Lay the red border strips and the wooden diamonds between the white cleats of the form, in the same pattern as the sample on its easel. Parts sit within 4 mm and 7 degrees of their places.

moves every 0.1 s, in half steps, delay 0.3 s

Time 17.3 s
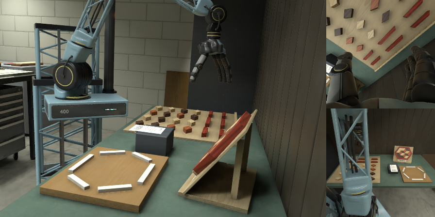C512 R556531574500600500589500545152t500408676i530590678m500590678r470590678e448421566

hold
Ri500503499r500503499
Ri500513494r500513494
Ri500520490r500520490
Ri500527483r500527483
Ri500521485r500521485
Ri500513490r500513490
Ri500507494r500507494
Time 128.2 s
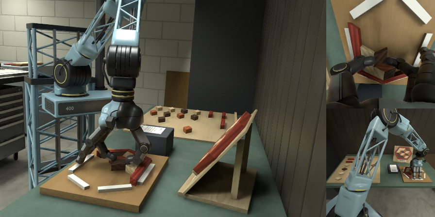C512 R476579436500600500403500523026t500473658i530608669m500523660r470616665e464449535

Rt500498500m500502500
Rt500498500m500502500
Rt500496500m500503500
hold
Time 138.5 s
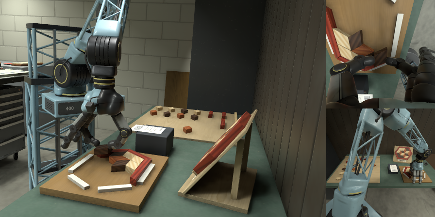C512 R460574449500600500403500524026t500473658i530608670m500522660r470608669e455438544

R501510503
R501512503
R503510504
R502510501
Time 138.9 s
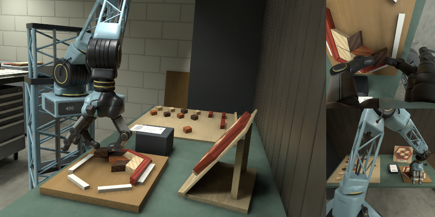C512 R461576449500600500403500524026t500473658i530608670m500522660r470608669e456439543

R500508500
R500506500
hold
hold
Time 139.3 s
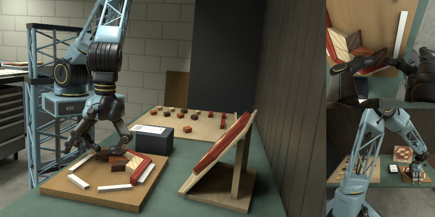C512 R461578449500600500403500524026t500473658i530608670m500522660r470608669e457439542

hold
Rt500502499m500498499
Rt500501500m500499500
Rt500499500m500501500
hold
Rt500498500m500502500
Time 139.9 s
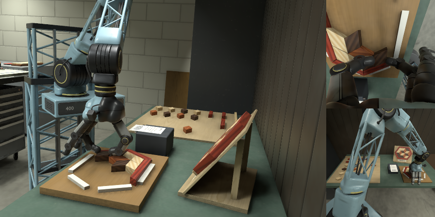C512 R461579449500600500403500524026t500473658i530608670m500522660r470608669e457439542

Rt500496500i500507495m500505500r500507495
Rt500498500i500512491r500511492
Ri500513490r500512491
Ri500510492r500509493
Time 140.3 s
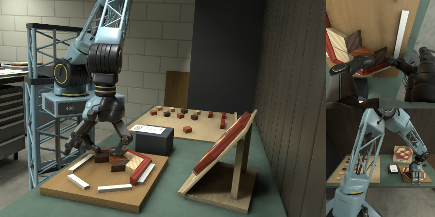C512 R461579449500600500403500524028t500472658i530608670m500523661r470608669e457439542

Rr500506495
hold
Ri500502499
Rr500501499
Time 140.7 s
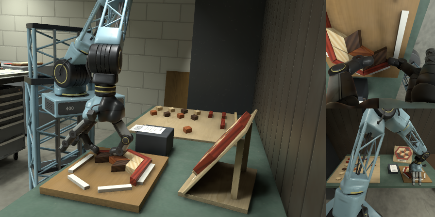C512 R461579449500600500403500524034t500470658i530622659m500528661r470622659e457439542

hold
hold
R501484503i500501499
R507466510m500499500
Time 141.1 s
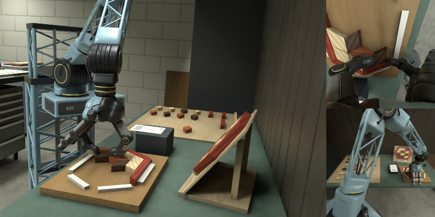C512 R461579449500600500403500524034t500470658i530624658m500528661r470624657e457439542

R522452534500496500500i500502498
R541452559500492500500
R559458583500488500500
R566468595500486500500
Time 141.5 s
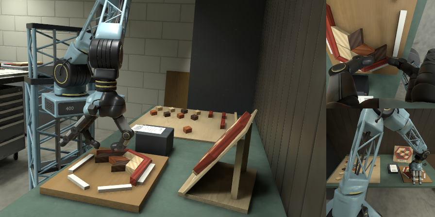C512 R463573452500600500403500523034t500470658i530623659m500527661r470624657e455436547

R570480601502484501500
R572486602502484501500
R574492601502484501500
R573494603502484501500
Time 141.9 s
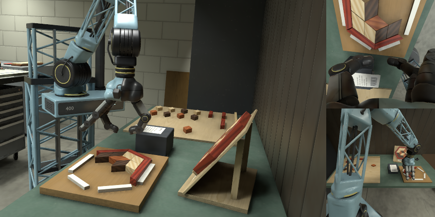C512 R475566468501600499401501515033t500470658i530623659m500527661r470624657e452430559

R572498602502482501500
R572498602500482500500
R572500602500482500500
R573502603501484498500e504498548
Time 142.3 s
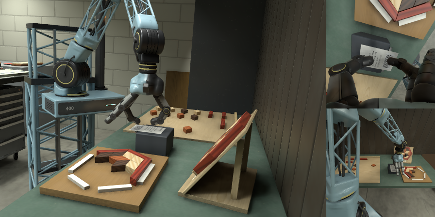C512 R491564489500600500400500503033t500470658i530623659m500527661r470624657e450426572

R572504602503484499500
R572506602502484501500
R572508602500482500500
R572512602501482498500
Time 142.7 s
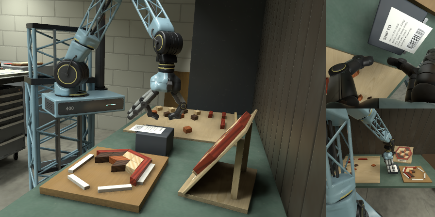C512 R507565511500600499400500490033t500470658i530623659m500527661r470624657e450424582

R566516595503486499500
R559522583503490499500
R547530566
R533534548501496498500
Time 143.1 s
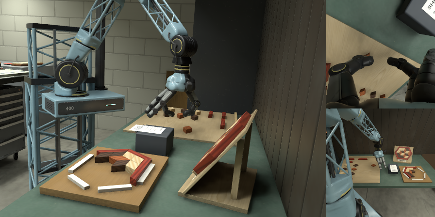C512 R522567532500600499402500478033t500470658i530623659m500527661r470624657e453425591

R517532525
R507526508
R500516500
R498506499500500500500
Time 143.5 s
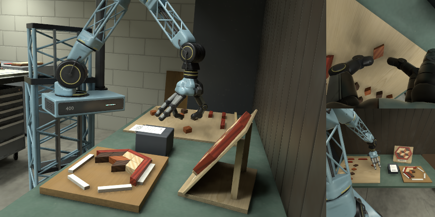C512 R531573545500600500403500474033t500470658i530623659m500527661r470624657e458429596

hold
R500498500
hold
hold
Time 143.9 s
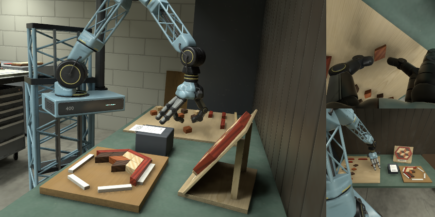C512 R532576545500600500403500474033t500470658i530623659m500527661r470624657e461430597

hold
R500512500500502500500
R502524501
R502528501500502500500
R502524501
R500518500
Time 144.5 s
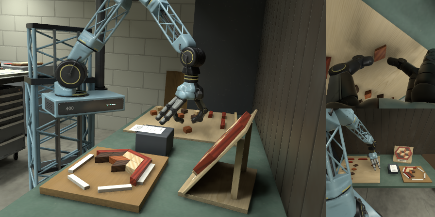C512 R532578545500600500403500475033t500470658i530623659m500527661r470624657e461431597

R501512498
R500506500
R500502500
hold
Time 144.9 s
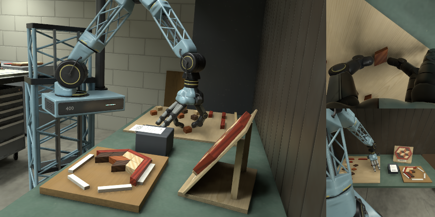C512 R532583545500600500403500475033t500470658i530623659m500527661r470624657e465433596

Rt500502500i500502498m500498500
Rt500505500m500494500
hold
Rt500504500m500494500
Rt500500499m500498498
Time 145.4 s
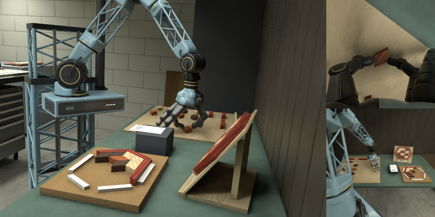C512 R532583545500600500403500475031t500471658i530622659m500526661r470624657e465433596

Rt500501498i500499500m500496497r500495504
Ri500497502r500493506
Rt500503499i500497503m500496499r500493506
Rt500503499i500499501r500493505
Rr500492506
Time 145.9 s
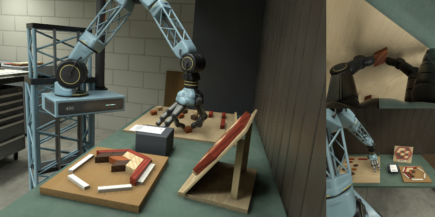C512 R532583545500600500403500475026t500473658i530621661m500522660r470623658e465433596

Rr500493505
R500498500
R498482499i500499501r500497502
R498464495
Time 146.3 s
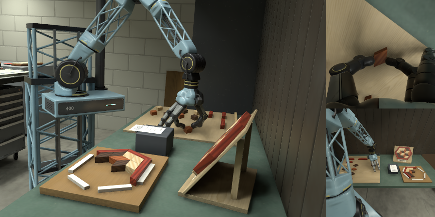C512 R532583545500600500403500475026t500473658i530616664m500522660r470613666e465433596

R489440475501494498500
R478430452500486500500
R465436420500474500500
R456450400502464501500
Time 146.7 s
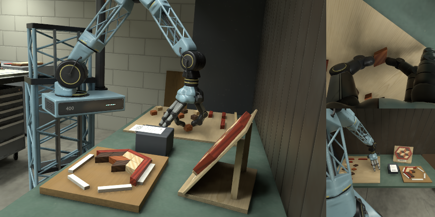C512 R532578544500600500403500475026t500473658i530615665m500522660r470609669e461430596

R451466387502456501500
R450476384500452500500
R450484384500450500500
R448488383499452502500
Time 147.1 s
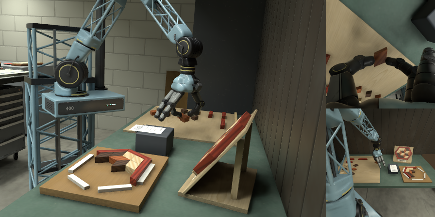C512 R524565527500600501411501455026t500473658i530615665m500522660r470609669e453426585

R448492383497452501500
R448494383498452499500
R448498383500452500500
R449500381500452500500
